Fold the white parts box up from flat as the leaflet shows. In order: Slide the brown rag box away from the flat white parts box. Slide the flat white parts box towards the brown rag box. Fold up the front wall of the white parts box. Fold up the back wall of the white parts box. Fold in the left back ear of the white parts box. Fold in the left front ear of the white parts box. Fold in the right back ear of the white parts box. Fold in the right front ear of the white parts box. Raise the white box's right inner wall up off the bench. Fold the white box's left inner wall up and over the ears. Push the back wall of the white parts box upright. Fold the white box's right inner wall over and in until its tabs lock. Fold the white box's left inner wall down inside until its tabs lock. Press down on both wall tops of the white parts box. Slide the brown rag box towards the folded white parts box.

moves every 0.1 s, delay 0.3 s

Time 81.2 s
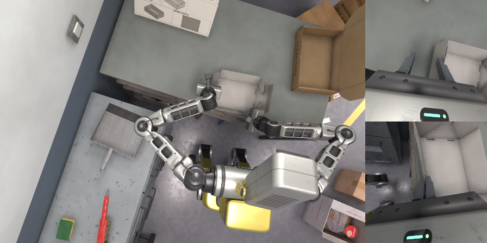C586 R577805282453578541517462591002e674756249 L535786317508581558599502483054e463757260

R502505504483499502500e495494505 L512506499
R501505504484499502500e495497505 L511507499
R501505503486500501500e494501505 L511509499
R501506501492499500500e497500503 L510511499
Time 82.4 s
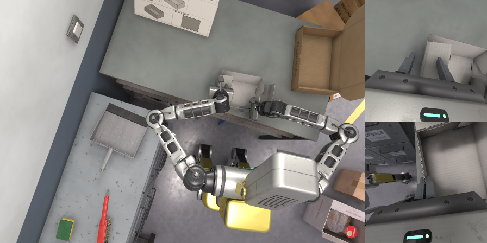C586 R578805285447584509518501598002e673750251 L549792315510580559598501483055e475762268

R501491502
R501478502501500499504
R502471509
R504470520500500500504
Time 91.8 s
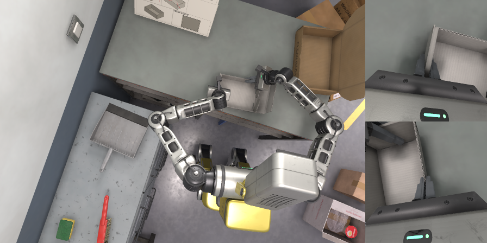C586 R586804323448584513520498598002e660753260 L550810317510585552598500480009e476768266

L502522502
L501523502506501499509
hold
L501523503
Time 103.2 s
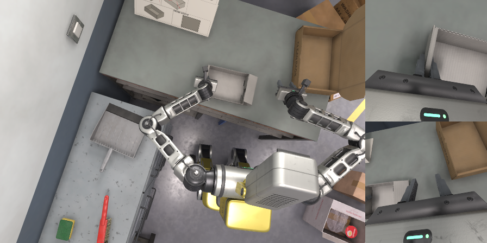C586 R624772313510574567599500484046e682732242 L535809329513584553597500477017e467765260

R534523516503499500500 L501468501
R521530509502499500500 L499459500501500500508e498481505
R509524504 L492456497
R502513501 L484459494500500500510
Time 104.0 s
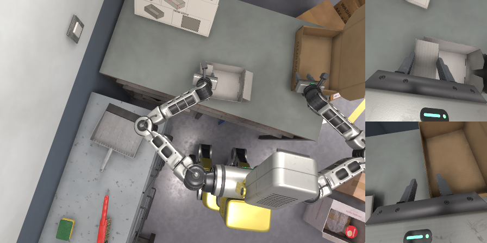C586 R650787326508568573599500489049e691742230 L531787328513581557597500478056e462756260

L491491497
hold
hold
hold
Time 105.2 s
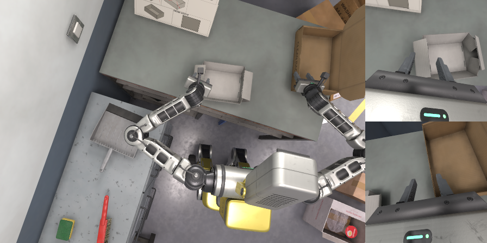C586 R646782325505569573599504489052e690740230 L527776319523579557589506455054e454750251

R477503497499499511500 L515504485503518503500
R478504497500499511503 L515504485503518503500
R478504498500499511500 L515505485503518504500
R478503498499499511500 L515505485503518503496
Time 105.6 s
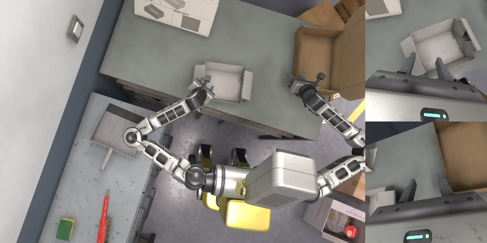C586 R637783324493570571597520490052e689740232 L533778312534578552573513433051e453751249

R478502497499499511500 L515505486503518503500
R478503497499499511500 L515505486503518503500
R478503498499499511500 L515506485503518503500
R478503497499499510504 L514508486503518503496
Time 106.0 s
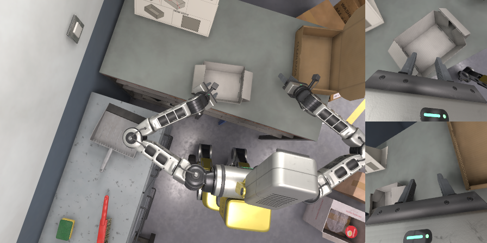C586 R627784323481568570593536491055e689742233 L540780306544578545552519417047e452751249

R478502497499500510500 L513510487503518503500
R478503498499500511500 L512512488503517504500
R477503498499499511500e496505505 L510515489503517504500
R478503497500499511500e497504504 L509517490503518503497
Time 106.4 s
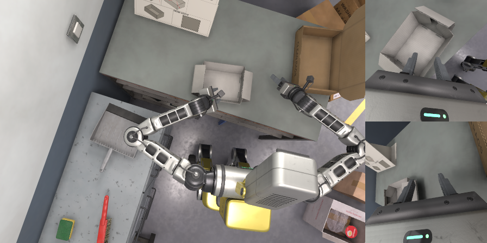C586 R617785322469565569586550491059e687745235 L546783299551578536526526407043e453753250

R478503497500499511500e496509504 L508518491503518503500
R478504497499499511503e496511504 L507520494503516503495
R478504498499499511500 L505524500501509502500
R479506499499499510500 L502527506500503500485
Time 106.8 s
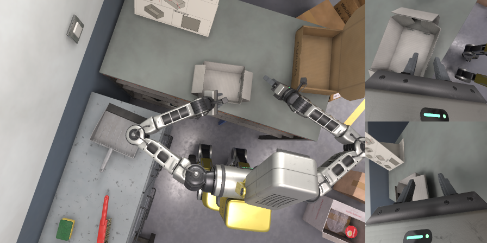C586 R608787320458560568577563491059e686747237 L550790295555579525499531405040e455755251

R478508500499500507500 L501525508
R477511501500500503500 L500521507500500500480
R479513501 L500512504
R483514502
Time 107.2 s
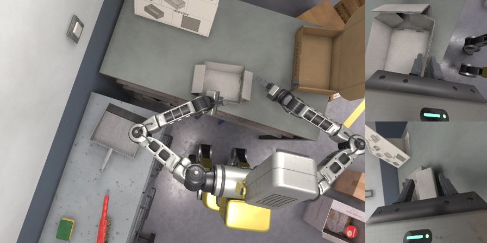C586 R598789320449554567566574491062e684753239 L552801295557580520487532406020e457759252

R488512503
R492508502 L499507500
R495504501 L499508500
R496503501
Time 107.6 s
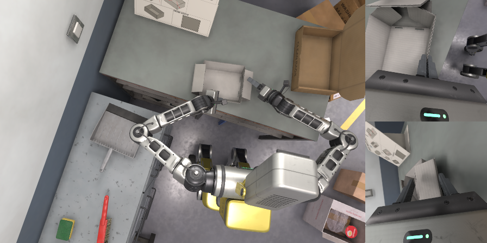C586 R589794320448553567565575491062e678759243 L553803297557580520487533407002e457761252

hold
R497504501 L500509501
hold
hold
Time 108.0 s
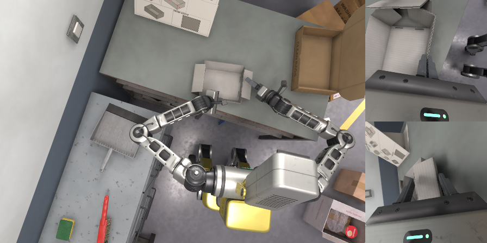C586 R588795320448553567566575491062e677761245 L553803297557579521487534407002e457761252

R494504503499499499492e496498505
R490504504499499497500e492495510 L500508501
R489504504498499494500 L500506502494500502500
R490505503497500491500 L502504504489500502500
R489505502497500489500 L502503505486500503500
R487505502497499488500 L502503505485500503500
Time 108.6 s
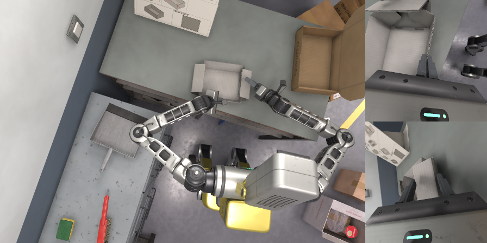C586 R587795321450554567568573491054e675760247 L553803297557580521488534407002e457761252

R486505502497499488500 L502504505485500503500e513498515
R487506502497499489500 L502504504486501503500
R488507502497500490500 L502504503489501502500
R489508502497500490503 L502505502492501502500
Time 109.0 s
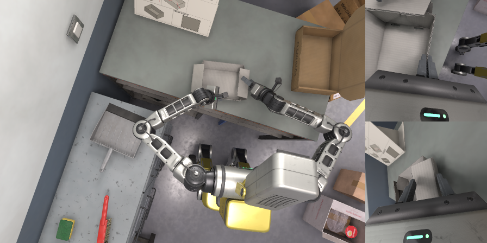C586 R583794322460564566579561490054e669756253 L553803299555583507487516402002e461761257

R490508502497500491503 L502505501495501501500
R493508501498500493503
R496508501498499496503
L501505499499501501500
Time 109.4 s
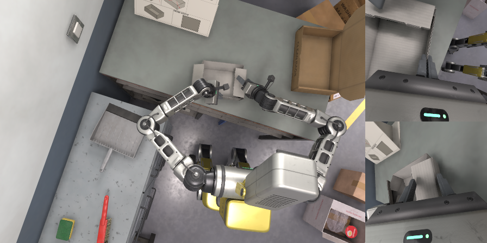C586 R578794322471571564588546488054e661751259 L553803301553584494487501401002e466760262

hold
R500508500499500501500
hold
hold
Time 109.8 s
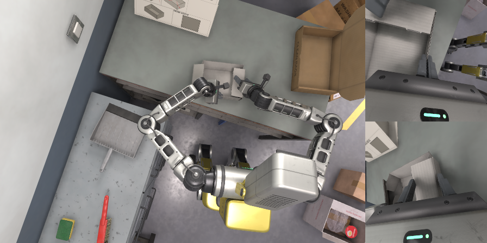C586 R576794323476574563591540488056e657750262 L553803301553584493487499401002e466760262

L499502500500500501528
L497498501501499501531
L494489501
L493480504500499500506
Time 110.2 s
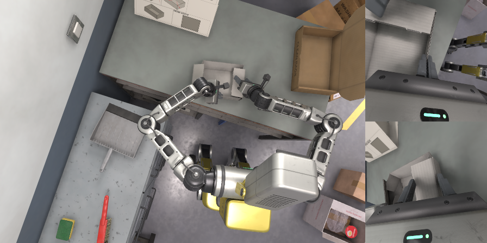C586 R576794323476573564591540488056e657750262 L553803301553584493487500401002e466760262

L494477514
L496478526500500500503
L501487538
L505497545499500500504
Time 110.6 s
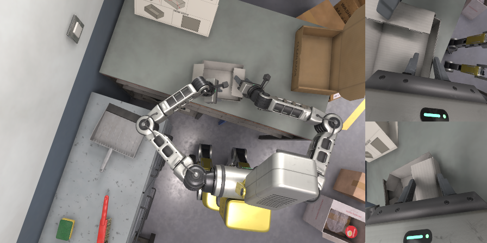C586 R577794323476573564591540488056e657750262 L551797302553585494489500401038e465758261

L506501548
L506501549500500500504
L506501549
L506503547501500501496
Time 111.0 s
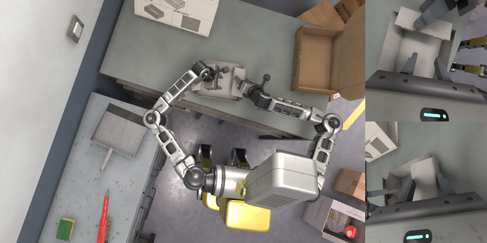C586 R577794323476573564591540488056e657750262 L551792319553585493489499401045e472756268

L507514538
L509524526501500500492
L508528513
L506525503501499500492
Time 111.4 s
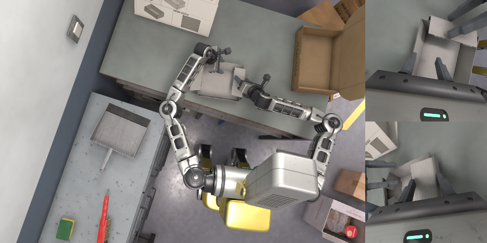C586 R577794323476573564591540488056e657750262 L554793339553585493488499401044e490754278

L502515497
L500505493500500501488
R497508503498499498500 L499501492
R496509504498498495497e490496505 L499502492500500500479
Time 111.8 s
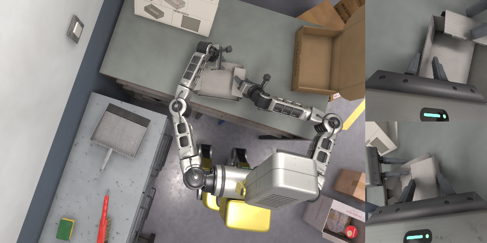C586 R577794323476573564591540488057e657750262 L557803343553585494488500401033e500756280

R497509504498498492500e488493506 L499502495
R499510502497499490500e485492507 L500502498
R500510502497500489500e483495507 L500504498500500500500
R501510502498500490500 L500505498501500500500
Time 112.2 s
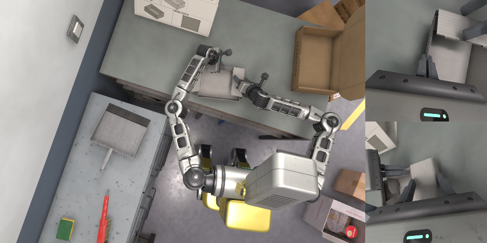C586 R575794323479575563593535489054e654749263 L556803339552585494488501401003e496758278

R502510501499500493500 L500506499
R503508501
R504508501498501498500
hold
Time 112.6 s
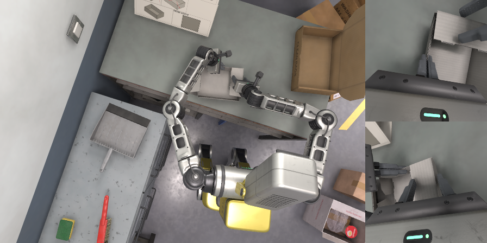C586 R574795324489578561597522490054e648745265 L556803339553585497489503401002e493758278

hold
hold
R503505502499500498509
R502503503499499496508
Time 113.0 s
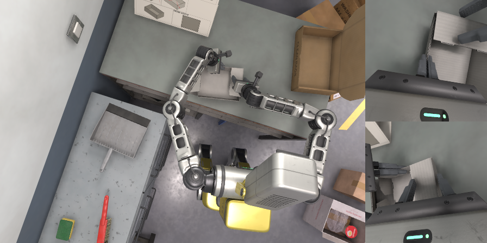C586 R574795324489578561597522489054e648745266 L556803339553585496489503401002e493758278

R500503503498499492500
R500506503498500488497
R500510502498500485500
R502514502497501483496
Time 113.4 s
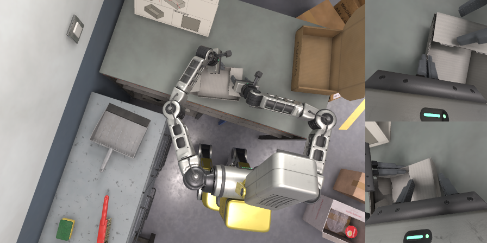C586 R574796324491579560598518490062e647745266 L556803339553585496489503401002e493758278

R503520502497501484500
R506526502497501486495
R508533502496501487500
R512539501495501487494
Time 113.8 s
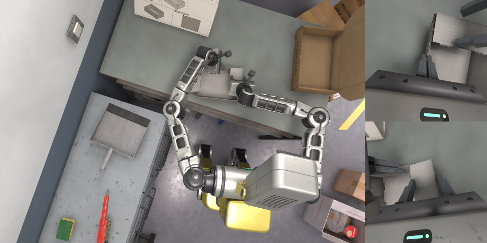C586 R573795324506580560600500490055e639742268 L556803339553585497489503401002e493758278

R515545501493501487500
R519549500492502488492
R501503504499500501500 L500503503499500500500
R503502504498501502507
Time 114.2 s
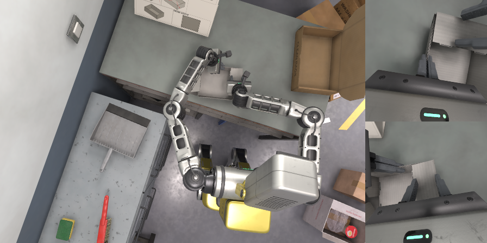C586 R572795324513577563599490491044e633741269 L556803339553585497489503401002e494758278

hold
hold
hold
hold
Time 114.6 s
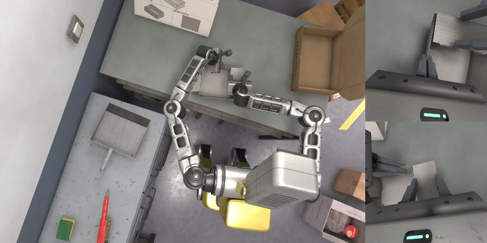C586 R572795325511577563599493491045e634741269 L557803340553585496489502401002e494758278

R507503499496501498510 L501503502
R512503499493501499521 L501502504
R514504499494501501500
R513505498 L501502503
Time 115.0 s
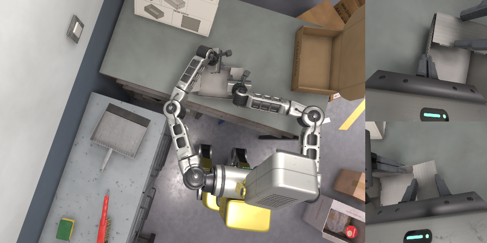C586 R572795325513577562599491491054e633741269 L557803340553585496489503401002e494758278

R510511498499500500497
R506517499499500499491
R505522499497501495500
R506526499496501490495
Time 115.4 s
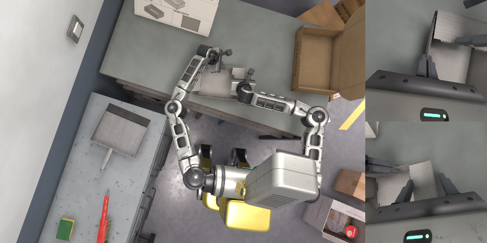C586 R576794325511580559599493490066e637741268 L557803340553585495488502401002e495758278

R508532499495501488500
R513537498495501487490
R518540498494501487500
R520544498492502487482
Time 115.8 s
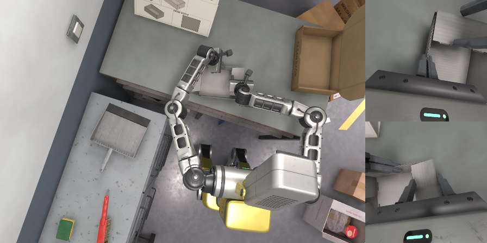C586 R574796325513579561599491491055e635742269 L557803340553585496489503401002e495758278

R501503503499500500500 L501503503
R501503503499500501500
R500505503499500498504
hold
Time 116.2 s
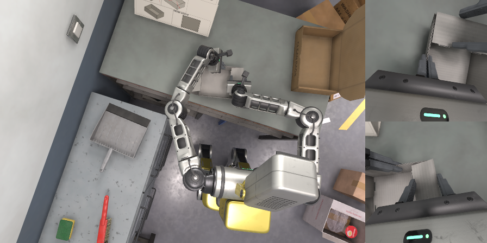C586 R574797325516576563599486491053e632742269 L557803340553585496489503401002e496758278

R498506500
R499505500498499499514
R502504499496500500500 L503504500
R506502499493501501500 L502505500
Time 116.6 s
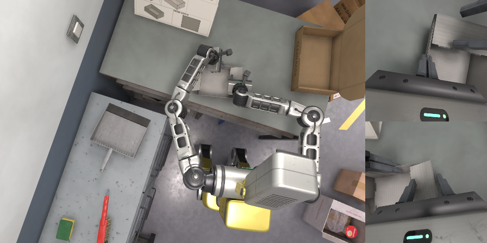C586 R574796326515576563599488490053e633742269 L557803341553585496489503401002e496758279

R507503499493502501500 L502506500
R505504499
R503507500498500500500
R504511500498500500496
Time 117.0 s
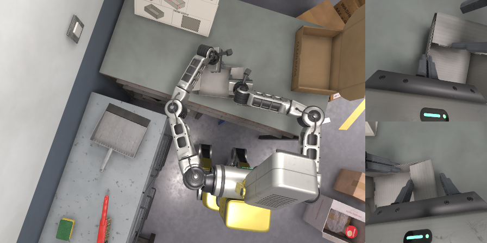C586 R575796326515580558599489490067e634742269 L557803341553585496488503401002e496758278

R504513500499500499500
R505515499499500497500
R504510500499500497500
hold
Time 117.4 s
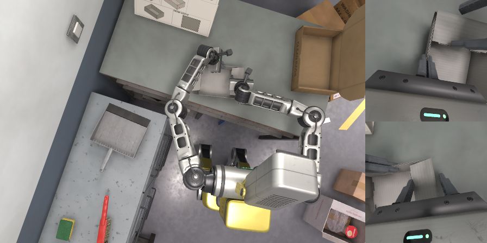C586 R576798326514581557599490490063e635742269 L557803340553585496489503401002e496758278

hold
hold
R501502500499500499492
R503506501500500497500
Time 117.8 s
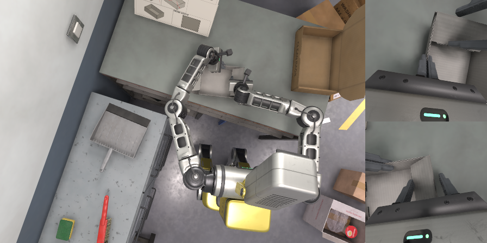C586 R577801325516581557599487490063e634744269 L557803341553585496489503401002e496758278

R505511501500501495489
R504514501500501494500
R503514500500500495491
R502510500
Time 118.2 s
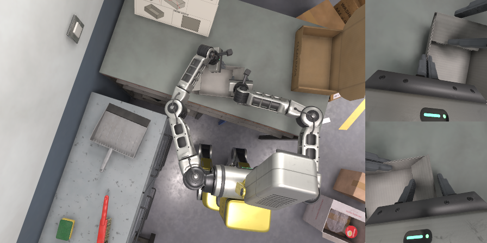C586 R578803325519580557598484490045e634744269 L557803340553585496489503401002e496758278

R503506500499500499464
hold
R501505500
R500505501499500500500
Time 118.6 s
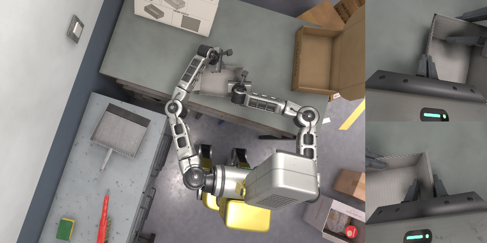C586 R579806325523579557597479489030e631746269 L557803340553585496489503401002e496758278

R498505501499500502500
R499505501500500506500
R500504501500500508500
R501504500500501509500
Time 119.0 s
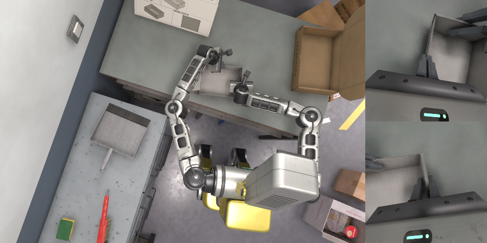C586 R580806325520580557598482489015e634746269 L557803341553585497489503401002e496758278

R502504500500501508500
R503503500500500504500
hold
hold
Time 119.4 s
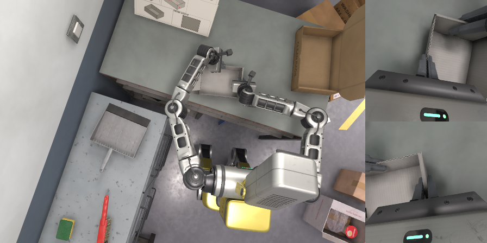C586 R580806325508581558599498489009e640747268 L557803341553585496489503401002e496758278

hold
R502505501500500496508
R503506502501499492500
R503509502501499489500
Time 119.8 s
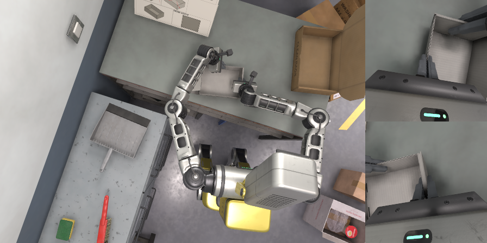C586 R580806325506581558599500490008e642748267 L558803340553585496489503401002e496758278

R504512503501500489508
R504516502500501492508
R504519502499501495508
R504522501498500496508
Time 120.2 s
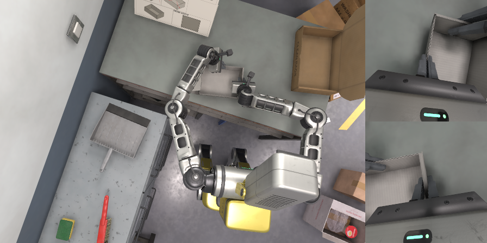C586 R580806325513579560599490491012e639747268 L558803340553585497489503401002e496758278

R504524501
R504525502500501497508
R504527502
R503526503
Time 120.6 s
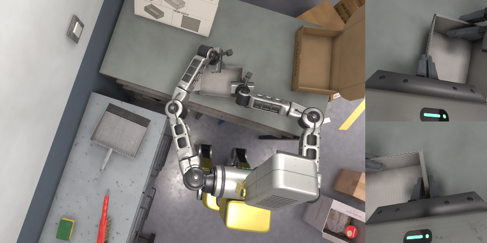C586 R580808325517579559599486491015e637748268 L558803340553585497489503401002e496758278

R504526503503501497508
hold
R503524504505500497500
hold
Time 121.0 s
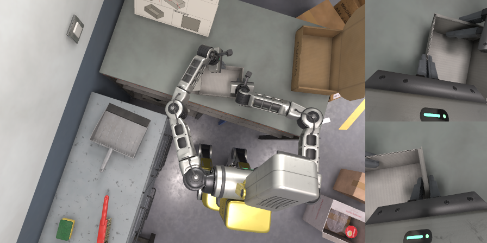C586 R580809325517581556599486491016e636749268 L558803340553585497489503401002e496758279

hold
R503527504
R503530504
R503533504
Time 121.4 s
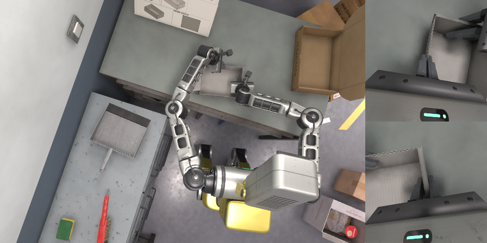C586 R580810325517582555599486491016e636749268 L558803340553585497489503401002e496758279

R504535505
R500503503499500500500 L500503503
hold
hold
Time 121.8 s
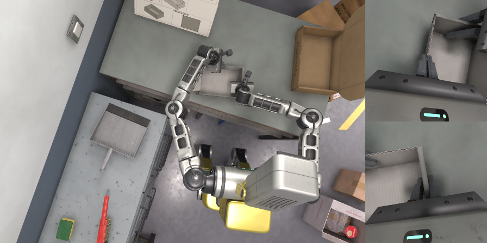C586 R580810325516583554599486492016e636749268 L558803340553585497489503401002e496758279

hold
hold
R500503501503500499513
R499503501
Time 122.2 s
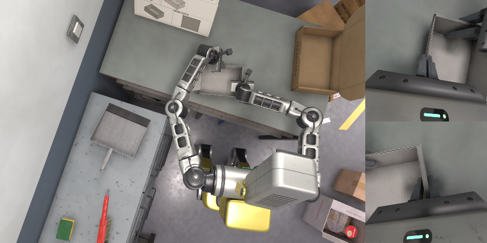C586 R580810325515585551599487492015e636749268 L557803341553585497489503401002e496758279

R499504501
hold
hold
hold
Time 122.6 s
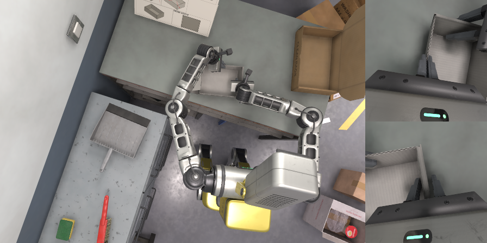C586 R580810325515584552599487492029e636749268 L557803341553585497489503401002e496758279

hold
R497501503506500497512 L501503502497500500507
R494498505510499496505 L502503504495500501500
R494499504509499496497 L502503503496500500500
R498502503507500497497
R501502502505501499497
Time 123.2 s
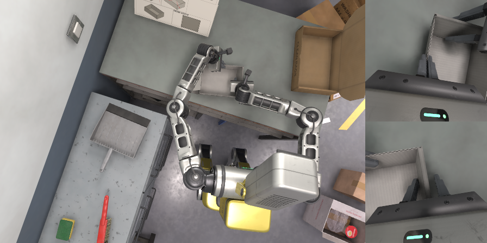C586 R580809326517582555599485492041e636748268 L557803341553585494489500401002e497757279

R503503501503501501497 L501503501500500500500
R504503501503501503500
R504502500503501505497
hold
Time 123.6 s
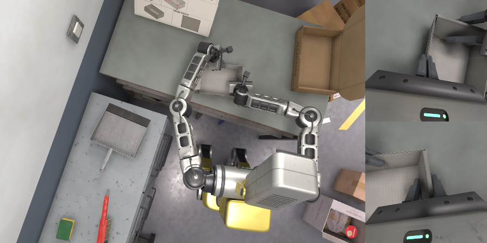C586 R579808327518578560598483492033e634748269 L558803342553585492489498401003e501757280

R503503500502500501497
hold
R502503501501499500497
hold
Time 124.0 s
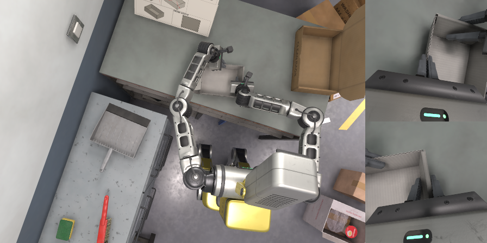C586 R580807326515578561599489490024e637748268 L558803342553585492489498401003e501756280

R501503501502499500497
hold
R501504501501499500497
R501504501501499500490
